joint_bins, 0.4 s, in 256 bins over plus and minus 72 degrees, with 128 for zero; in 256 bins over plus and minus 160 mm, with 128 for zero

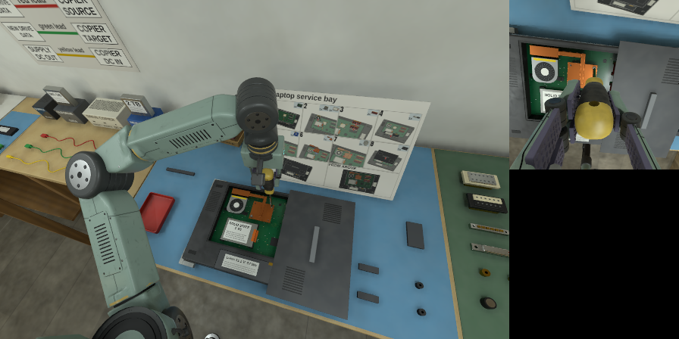R joints -44 113 65 106 60 105 102, 620 -117 1058, 1 0 -100, 12 -99 0, 31. Torso joints 619. Base. Camera 342 -226 1562, 50 25 -83, 28 -95 -12

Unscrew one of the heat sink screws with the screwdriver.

125 134 131 128 123 123 42 0 127 128 128 128
